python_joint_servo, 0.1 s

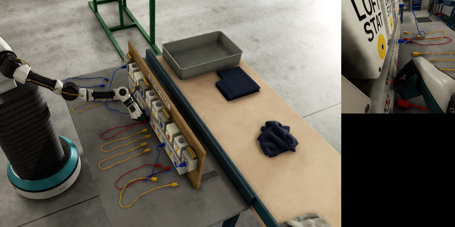R joints 47 34 32 -25 -55 124, 535 -721 69, 55 -33 -77, -50 -86 0, 1, tips 10 37 123, 16 60 125, 7 45 63, -10 43 55, -22 42 51. Torso joints 369. Base. Camera -287 -1764 1506, 48 49 -72, 74 -67 4
arm.servo_j([0.812, 0.596, 0.553, -0.440, -0.965, 2.168])
arm.gripper.move(0.001)
arm.move_thumb(0.010, 0.037, 0.123)
arm.move_index(0.016, 0.060, 0.125)
arm.move_middle(0.007, 0.045, 0.063)
arm.move_ring(-0.010, 0.043, 0.055)
arm.move_little(-0.022, 0.042, 0.051)
torso.move(0.369)
base.move(0.000, 0.000, 0.000)

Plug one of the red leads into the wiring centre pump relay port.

arm.servo_j([0.809, 0.597, 0.553, -0.438, -0.956, 2.171])
arm.gripper.move(0.000)
arm.move_thumb(0.013, 0.045, 0.120)
arm.move_index(0.017, 0.050, 0.122)
arm.move_ring(-0.010, 0.044, 0.055)
arm.move_little(-0.022, 0.041, 0.051)
